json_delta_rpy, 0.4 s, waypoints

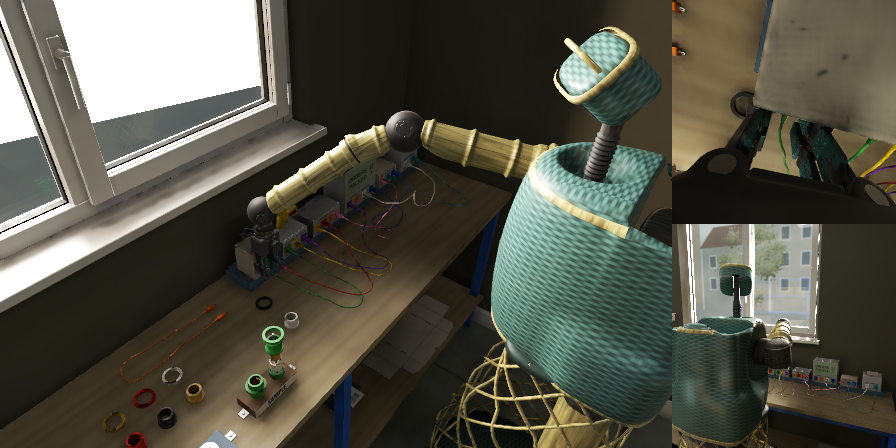R 833 275 89, -1 0 -100, 3 -100 0, 30. Camera -106 1064 1162, 51 -62 -59, -77 -64 1

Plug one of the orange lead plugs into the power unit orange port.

{"arm": {"position": {"x": -19.3, "y": 3.3, "z": 28.7}, "rotation": {"roll": 0.0, "pitch": -0.1, "yaw": -7.0}}}
